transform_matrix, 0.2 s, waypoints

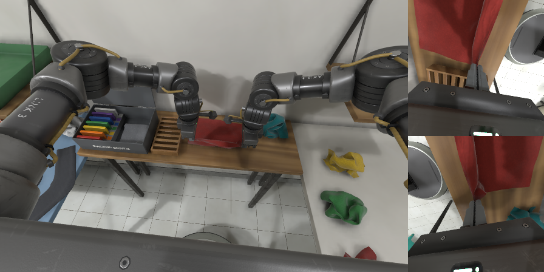R 526 -117 74, 6 0 -100, 100 0 6, 2. L 535 99 82, 6 -1 -100, -100 0 -6, 2. Base. Head 6 54. Camera 123 8 679, 58 6 -81, 10 -99 0
right matrix: 0.001 0.998 0.064 0.526 1.000 -0.001 0.001 -0.117 0.001 0.064 -0.998 0.074; gripper: 0.002
left matrix: -0.005 -0.998 0.063 0.535 -1.000 0.004 -0.006 0.099 0.006 -0.063 -0.998 0.082; gripper: 0.002
base: 0.000 0.000 0.000
head: 0.100 0.951

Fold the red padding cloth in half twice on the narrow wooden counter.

right matrix: 0.001 0.999 0.050 0.510 1.000 -0.001 -0.003 -0.118 -0.003 0.050 -0.999 0.057; gripper: 0.000
left matrix: -0.004 -0.999 0.047 0.513 -1.000 0.004 0.000 0.100 -0.001 -0.047 -0.999 0.063; gripper: 0.000
